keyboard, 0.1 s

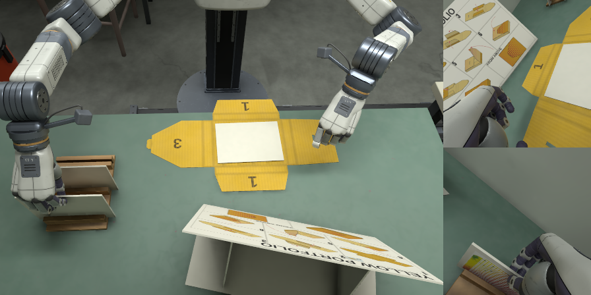R -314 701 282, 0 100 0, 5 0 -100, 0, tips 15 39 124, 21 53 125, 4 53 125, -13 52 122, -28 51 109. L 280 741 476, 3 100 4, 54 -5 84, 30, tips 16 -16 107, 16 -78 107, 6 -43 74, -10 -40 66, -21 -39 60. Camera 832, 3 86 51, 100 -3 0

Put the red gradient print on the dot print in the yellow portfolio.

R> r3
